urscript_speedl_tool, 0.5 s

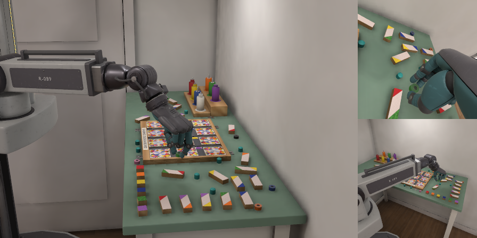R 2 474 1060, 0 100 -1, 86 0 -51, 15, tips 15 33 122, 23 62 123, 6 62 123, -8 30 70, -17 31 62. Base. Camera 557, 0 34 94, 100 0 0

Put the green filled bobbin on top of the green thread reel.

speedl(in_tool([0.225, -0.077, -0.029, 0.00, 0.00, -0.12]), a=5)
rq_move(255)
set_thumb([0.000, 0.000, 0.000])
set_index([0.000, 0.000, 0.000])
set_middle([0.000, -0.003, 0.000])
set_ring([0.000, 0.000, 0.000])
set_little([0.000, 0.000, 0.000])
set_base([0.000, 0.000, 0.000])
